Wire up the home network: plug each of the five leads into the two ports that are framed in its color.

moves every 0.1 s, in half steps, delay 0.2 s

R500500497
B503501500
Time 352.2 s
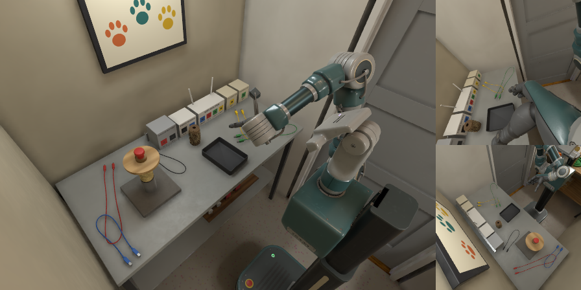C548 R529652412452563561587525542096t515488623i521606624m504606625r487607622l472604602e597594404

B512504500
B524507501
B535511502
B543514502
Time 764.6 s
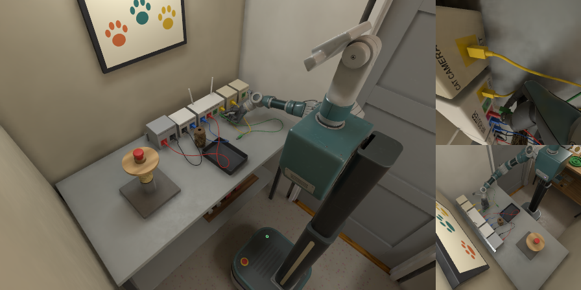C548 R517737523401503485502600503001t516534624i516556626m506545563r489542556l478542551e621688472

hold
hold
hold
hold
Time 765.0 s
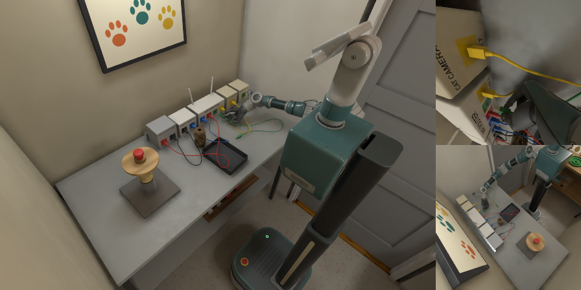C548 R517737523401503485503600503001t515534624i516556626m506545563r489542556l478542551e621688472

R493500505496498499500
R485502511494496497500
R478502512494494497500
R479502511497494497500
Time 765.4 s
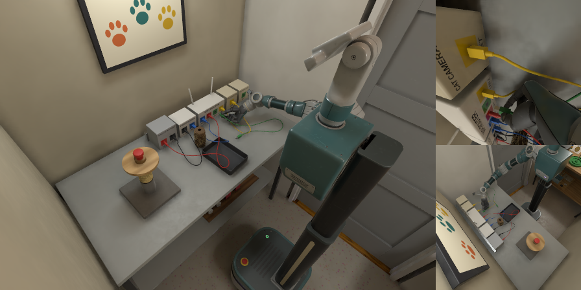C548 R517737524401503485503600502001t515534624i516556626m506545563r489542556l478542551e620688473

R485500508t502523491i504478490
R492498503t503527489i505474487
R497496500500500500500t502520493i503480492r500501499l500500499
hold
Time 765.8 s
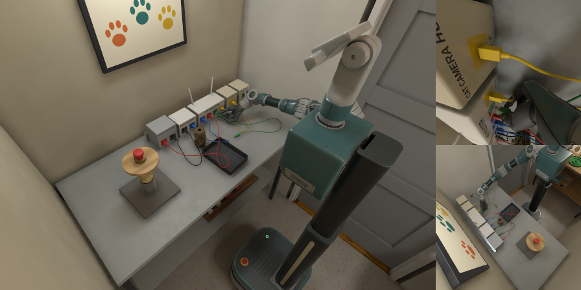C548 R513738526402504482505600499001t515534624i516556626m506545563r489542556l478542551e611687474

Ri501480491r500501500
R500498497t506523491i496478489
Rt508526489i496475487
Rt509518494i500480491
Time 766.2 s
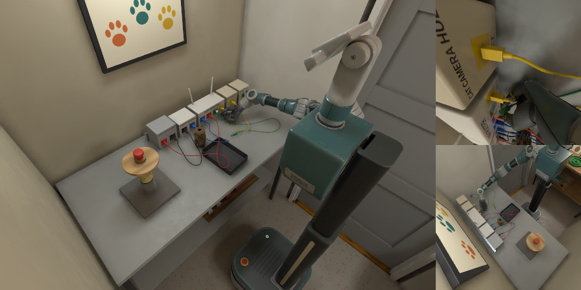C548 R513738527402504482505600499000t510537623i525553626m506545563r490543555l478542550e610687474

Rt509519494
hold
Ri504479491
hold
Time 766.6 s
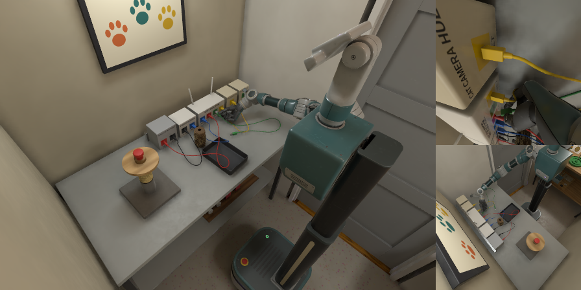C548 R513738527402504482505600499000t508536624i516555626m506545563r490543556l478542550e610687474

Rt507518494i503482493
Rt507515496i502485495
Rt507513497i502487496
Rt506512497i502488496
